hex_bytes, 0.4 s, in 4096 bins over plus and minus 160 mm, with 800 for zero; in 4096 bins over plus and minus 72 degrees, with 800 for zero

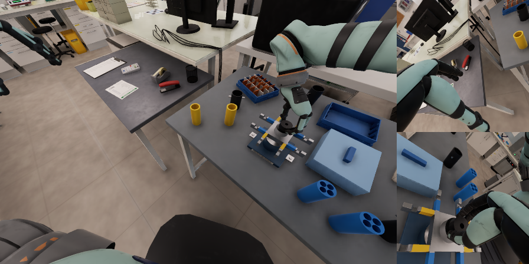R 243 314 248, 1 100 0, 26 0 -97, 23, tips 15 22 104, 18 58 105, 3 59 105. L -316 114 231, 0 100 0, -26 0 -96, 81, tips 13 10 103, 18 -89 104, 3 -90 105. Base. Camera 438, -4 80 59, 100 6 0

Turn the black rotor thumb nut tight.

7F38188007FE7F2C98E588008008008008008007FC7EF80180B8057FB800800800000800800800800800800800800800800800800
